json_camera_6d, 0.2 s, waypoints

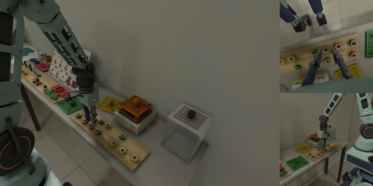R -246 138 753, -7 84 54, -78 -39 50, 39. Base. Camera 1401, 8 -84 -54
{"arm": {"position": [-0.246, 0.138, 0.753], "rotation": [-0.627, 0.384, -0.678, -0.776, -0.390, 0.496], "gripper": 0.039}, "base": [0.000, 0.000, 0.000]}

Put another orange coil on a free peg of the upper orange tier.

{"arm": {"position": [-0.247, 0.148, 0.758], "rotation": [-0.626, 0.383, -0.679, -0.776, -0.389, 0.496], "gripper": 0.039}, "base": [0.000, 0.000, 0.000]}
